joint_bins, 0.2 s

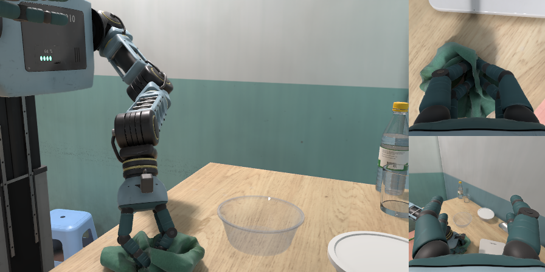R joints 0 36 47 124 -75 76 -128, 431 -337 421, 73 68 -7, 68 -72 11, 112, tips 19 -66 131, 19 66 131, -19 66 131, -19 -66 131. L joints 53 -15 -80 55 -139 58 -71, 471 -219 24, 29 -37 -88, -79 -61 0, 0, tips 19 3 130, 19 -12 130, -19 -9 131, -19 8 131. Torso joints 808. Camera 755 -689 352, -36 91 -22, 93 37 1

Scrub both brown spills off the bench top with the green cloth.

128 128 128 129 128 128 129 255 128 128 128 128 128 128 128 128 128 128 128 128 135 124 128 111 141 121 116 0 128 128 128 128 128 128 128 128 128 128 128 128 128
